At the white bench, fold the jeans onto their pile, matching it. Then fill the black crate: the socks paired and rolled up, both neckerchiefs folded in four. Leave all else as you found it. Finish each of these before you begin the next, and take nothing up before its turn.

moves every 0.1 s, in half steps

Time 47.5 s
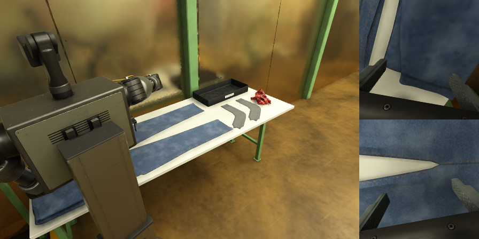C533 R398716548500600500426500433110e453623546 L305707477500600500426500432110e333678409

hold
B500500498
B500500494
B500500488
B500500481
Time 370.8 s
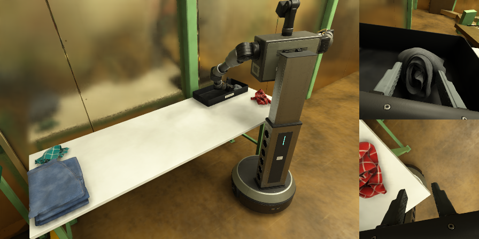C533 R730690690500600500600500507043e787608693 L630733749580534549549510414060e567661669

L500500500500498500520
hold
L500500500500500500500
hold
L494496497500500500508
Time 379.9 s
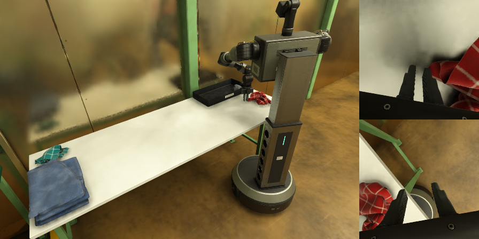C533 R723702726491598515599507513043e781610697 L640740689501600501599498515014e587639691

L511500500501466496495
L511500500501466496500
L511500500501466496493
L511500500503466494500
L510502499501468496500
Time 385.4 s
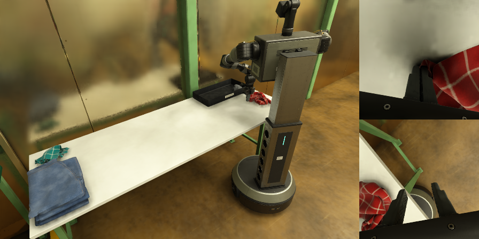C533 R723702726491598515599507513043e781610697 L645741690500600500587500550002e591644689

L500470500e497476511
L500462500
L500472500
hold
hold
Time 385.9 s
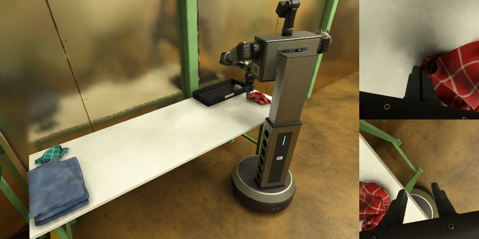C533 R723702726491598515599507513043e781610697 L645735690500600500587500550002e590639691

hold
hold
hold
L508484503504514501500
L516466507510526504500
L520456511511534506500
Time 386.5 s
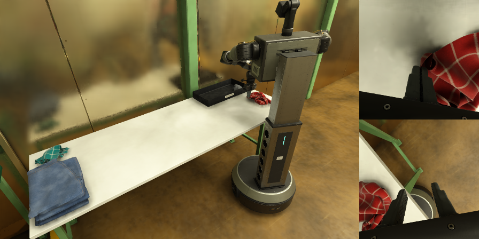C533 R722702726491598515599507513043e781610697 L647731691499600504592499539002e592637692

L520454511513536507500e535448521
L516452513513534507500e537436523
L514450511511534506500e534438520
L513448510511536506500e525448514
L513446510511536506500e523452511
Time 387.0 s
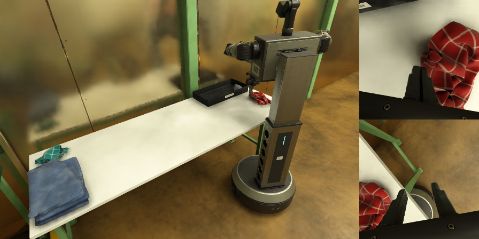C533 R723702726491598515599507513043e781610697 L651718694497599516600502509002e601623697

L511444511513534504500e525438511
L510444510513534504500e528424511
L508442508511536506500e524430507
L507440507511536506500e514436506
L506438506511534506500
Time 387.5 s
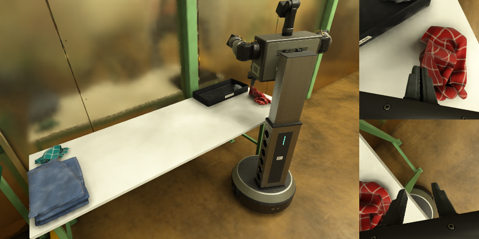C533 R723702726491598515599507513043e781610697 L653703696499596527598507479002e606607699

L504436507513534504500e514430500
L503434506511532503500e516420496
L504434504511528500500e503426494
L503430503514520494500e490436493
L500430506514514489500e470444493
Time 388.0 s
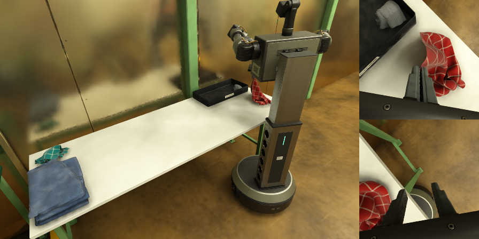C533 R723702726491598515599508513043e781610697 L654686698508592538590510458002e607589698

L496428507516512487500
L494424508516510484500
L494420508516510484500
L494420508514510486500
L492418508516512487500
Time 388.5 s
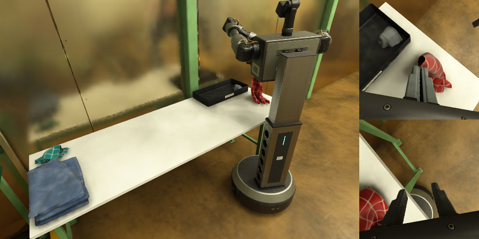C533 R723702726491598515599507513043e781610697 L653668700521586547587505451002e596575695

L489416511517512486500
L484414513516510484500
L482412513516510484500e412456463
L482414510514510486500e415458458
L482416510514510489500e429420435
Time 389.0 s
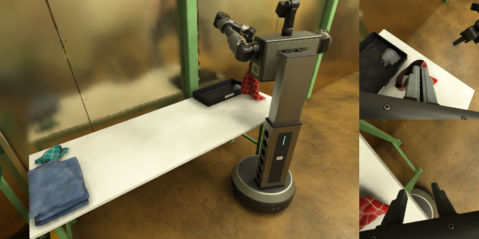C533 R722702726491598515599507513043e781610697 L649644703537574556582501443002e576563687

L482418510513510487500e453368400
L482412510513510487500e463356378
L480402511514510486500e439404386
L475400511514512486500e405468408
L467396516516512484500e385502417
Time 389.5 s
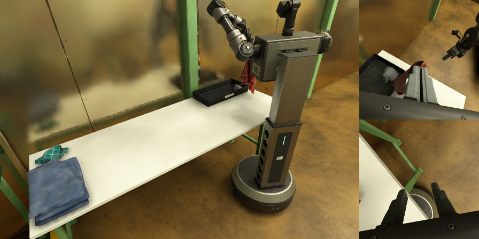C533 R723702726491598515599508513043e781610696 L644623705549563561578501437002e561538661

L463398514516512484500e391518422
L465394513516512484500e401526421
L467390510514510486500
L476410507513508490500
L489454503
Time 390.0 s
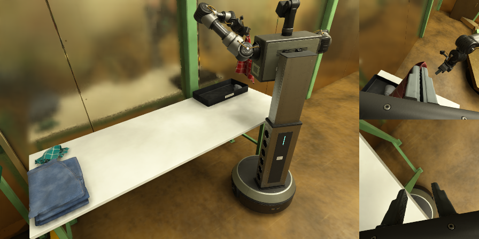C533 R722702726491598515599507513043e781610697 L635596708561548563571500430002e538543643

L497490503503502497500
hold
L501502501
hold
hold
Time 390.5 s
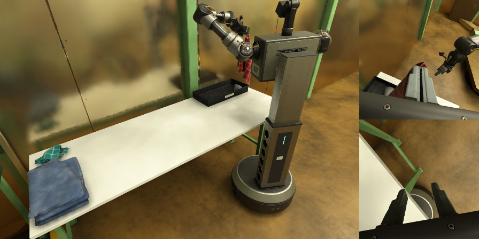C533 R723702726491598515599507513043e781610697 L635596708562547563571500430002e536544642

hold
hold
hold
hold
hold
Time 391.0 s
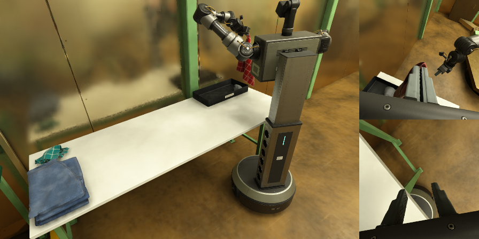C533 R723702726491598515599507513043e781610697 L635596708562547563571500430002e536544642

hold
hold
hold
hold
hold
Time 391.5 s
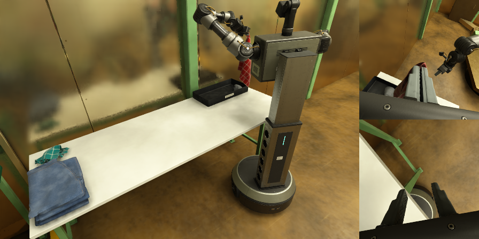C533 R723702726491598515599507513043e781610697 L635596708562547563571500430002e536544642

hold
hold
hold
B497500494
B492500484
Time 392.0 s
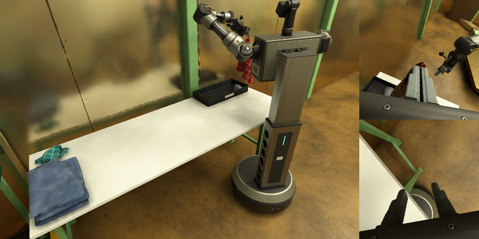C533 R724702725491599515599507512043e782610696 L636596708563547562570500429002e537544642

B486500472
R504498496 L506496494 B480501461
R506498494 B475501451
L506498494 B471502443
R501498496 B468502437
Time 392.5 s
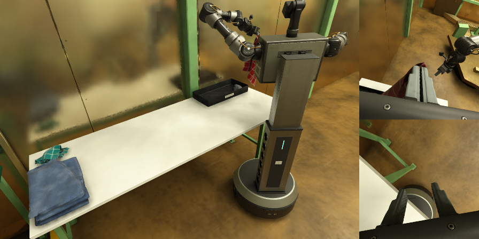C533 R746702700494598516600507494043e797610666 L657596699573547550557500418002e546544650

B464502430
L499498499 B462503426
R500498497 B460503421
B459503421
B459503422
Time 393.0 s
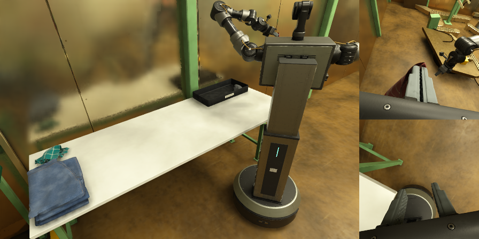C533 R773702652498598517594508467043e811610606 L687596676584547528531500405002e566544662

L497500500 B459503421
B462503426
B463503430
B467502437
B471502445
